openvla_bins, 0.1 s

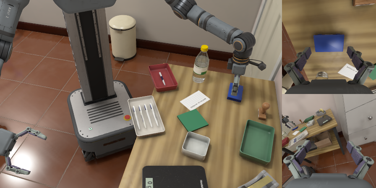R -338 201 823, 93 36 2, -33 88 -33, 106. L 425 -34 1129, 11 73 67, -36 66 -66, 106. Camera 1435, -1 -71 -70

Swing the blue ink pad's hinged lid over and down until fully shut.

128 128 128 128 128 128 255 128 128 128 128 128 128 159
